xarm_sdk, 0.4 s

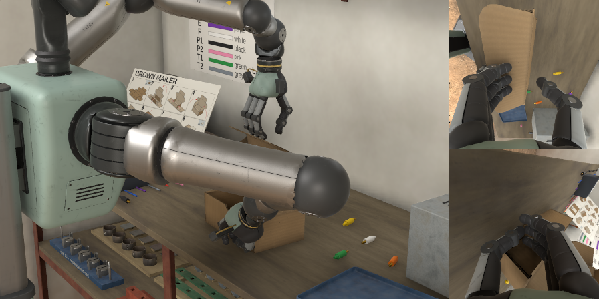R 443 -63 888, 24 72 -65, -15 69 71, 0, tips 0 -7 144, 23 2 146, 0 7 147, -23 2 146. L 594 2 1109, 0 1 -100, 100 -8 0, 42, tips 0 31 145, 23 -29 147, 0 -29 146, -23 -29 146. Base. Camera -498 -1326 1591, 56 77 -30, 81 -59 -1
right.set_servo_cartesian([443.1, -63.3, 888.1, 132.2, 15.8, 175.2])
right.set_gripper_position(0)
right.move_thumb(0.0, -7.1, 143.9)
right.move_index(23.0, 2.0, 145.6)
right.move_middle(0.0, 7.5, 147.3)
right.move_ring(-23.0, 2.5, 145.6)
left.set_servo_cartesian([594.3, 1.8, 1108.6, -179.9, -0.5, 85.3])
left.set_gripper_position(286)
left.move_thumb(0.0, 31.2, 145.1)
left.move_index(23.0, -29.2, 146.6)
left.move_middle(0.0, -28.9, 146.3)
left.move_ring(-23.0, -28.6, 146.3)
base.move(0.0, 0.0, 0.0)

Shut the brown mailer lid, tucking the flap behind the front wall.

right.set_servo_cartesian([443.2, -63.4, 888.2, 132.2, 15.9, 175.2])
right.set_gripper_position(2)
right.move_thumb(0.0, -5.5, 143.2)
right.move_index(23.0, 2.3, 145.8)
right.move_middle(0.0, 4.5, 145.9)
right.move_ring(-23.0, 2.6, 145.7)
left.set_servo_cartesian([587.3, 1.1, 1073.0, -179.9, -0.5, 85.3])
left.move_thumb(0.0, 31.4, 145.0)
left.move_index(23.0, -29.6, 146.7)
left.move_middle(0.0, -28.9, 146.7)
left.move_ring(-23.0, -29.4, 146.5)
